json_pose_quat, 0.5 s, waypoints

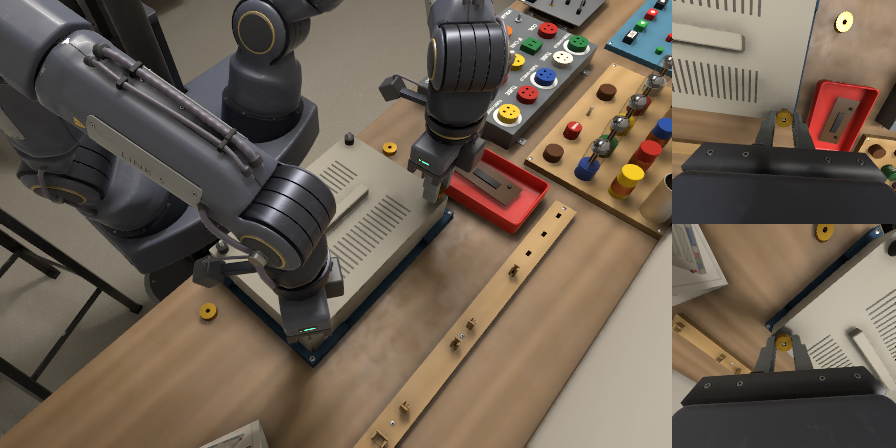R 472 -139 81, 0 0 -100, -80 60 0, 22. L 474 131 81, 0 0 -100, -5 100 0, 23. Base. Camera 664 -270 639, -39 39 -84, 74 67 -3
{"right": {"position": [0.472, -0.139, 0.081], "rotation": [0.001, 0.448, -0.894, -0.001], "gripper": 0.022}, "left": {"position": [0.474, 0.131, 0.081], "rotation": [0.001, 0.027, -1.000, 0.000], "gripper": 0.023}, "base": [0.000, 0.000, 0.000]}

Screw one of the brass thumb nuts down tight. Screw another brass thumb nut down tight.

{"right": {"rotation": [0.001, 0.436, -0.900, -0.001], "gripper": 0.037}, "left": {"position": [0.474, 0.132, 0.081], "rotation": [0.002, 0.015, -1.000, 0.000], "gripper": 0.038}}
